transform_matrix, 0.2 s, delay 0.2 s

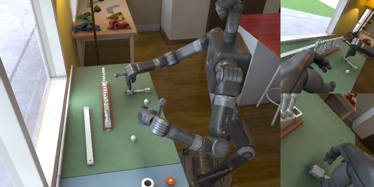R 558 -212 858, -7 -2 -100, 29 -96 0, 40, tips 15 19 124, 24 74 125, 6 74 125, -10 40 66, -22 39 59. L 373 294 1075, -22 -84 -50, -97 25 0, 30, tips 15 -25 124, 23 -69 125, 6 -69 125, -10 -40 66, -21 -39 59. Base. Camera 314 1256 1893, 9 -80 -59, -99 -11 0
right matrix: 0.956 0.286 -0.070 0.558 0.285 -0.958 -0.019 -0.212 -0.073 -0.001 -0.997 0.858; gripper: 0.040; thumb: 0.015 0.019 0.124; index: 0.024 0.074 0.125; middle: 0.006 0.074 0.125; ring: -0.010 0.040 0.066; little: -0.022 0.039 0.059
left matrix: -0.131 -0.967 -0.219 0.373 -0.484 0.255 -0.837 0.294 0.865 -0.004 -0.502 1.075; gripper: 0.030; thumb: 0.015 -0.025 0.124; index: 0.023 -0.069 0.125; middle: 0.006 -0.069 0.125; ring: -0.010 -0.040 0.066; little: -0.021 -0.039 0.059
base: 0.000 0.000 0.000

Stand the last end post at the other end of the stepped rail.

right matrix: 0.956 0.286 -0.070 0.558 0.286 -0.958 -0.019 -0.211 -0.072 -0.001 -0.997 0.830; gripper: 0.039; thumb: 0.015 0.021 0.124; index: 0.024 0.073 0.125; middle: 0.006 0.073 0.125; little: -0.021 0.039 0.058
left matrix: -0.132 -0.967 -0.218 0.373 -0.485 0.255 -0.836 0.294 0.864 -0.005 -0.503 1.075; gripper: 0.029; thumb: 0.016 -0.025 0.124; middle: 0.005 -0.069 0.126; little: -0.021 -0.039 0.060
